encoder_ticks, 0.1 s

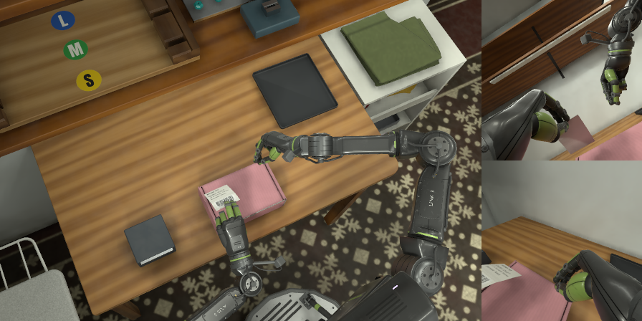R joints 113 54 -121 104 -104 33 -104, 559 -183 158, 5 49 -87, 99 -10 0, 0, tips 15 42 124, 24 50 126, 6 50 124, -10 41 61, -22 40 55. L joints 68 34 -99 122 -42 -70 106, 503 -14 181, 81 -40 -43, -42 13 -90, 0, tips 15 -41 123, 23 -52 125, 6 -52 125, -10 -43 56, -22 -42 51. Torso joints 386. Base. Camera 241 292 1526, 24 -29 -93, -66 -75 6
3334,2667,671,3236,866,2424,868,0,15,42,124,24,50,126,6,50,124,-10,41,61,-22,40,55,2827,2435,920,3434,1570,1257,3257,0,15,-41,123,23,-52,125,6,-52,125,-10,-43,56,-22,-42,51,386,0,0,2048

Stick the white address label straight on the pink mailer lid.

3330,2660,672,3231,862,2421,874,0,15,44,123,23,48,125,6,49,124,-10,41,61,-21,40,55,2811,2325,923,3356,1563,1225,3247,0,16,-52,120,22,-47,123,6,-47,122,-10,-43,56,-21,-42,51,386,0,0,2048
